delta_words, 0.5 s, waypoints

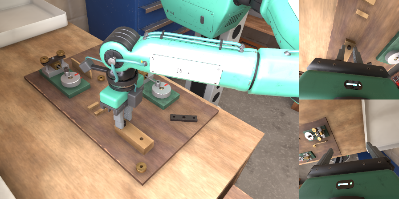R -411 234 842, 0 100 0, -68 0 73, 110. L -44 458 427, 0 100 0, 52 0 85, 26. Camera 518, 3 67 74, 100 -5 0

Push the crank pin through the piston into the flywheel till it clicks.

R right 0 tipaway 0 L down 6 away 1 close 26
